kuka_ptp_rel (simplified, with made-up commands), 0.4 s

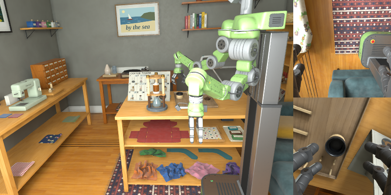R joints 54 36 22 49 126 140 47, 402 -655 172, -1 1 -100, 90 43 0, 73, tips 19 -45 147, 18 44 146, -18 44 147, -18 -44 147. L joints 48 -25 87 56 74 -164 116, 325 475 218, 1 0 -100, 0 -100 0, 126, tips 18 74 147, 18 -74 147, -18 -74 147, -18 74 147. Torso joints 745. Base. Camera 394 1386 685, 15 -94 -31, -99 -14 -5

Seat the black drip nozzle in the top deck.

R: PTP_REL {A1 2.22, A2 9.38, A3 -14.37, A4 -7.46, A5 13.47, A6 -20.79, A7 9.73}
R: GRIP(73.1)
L: PTP_REL {A1 0.07, A2 0.14, A3 -0.11, A4 -0.06, A5 0.01, A6 0.01, A7 -0.07}
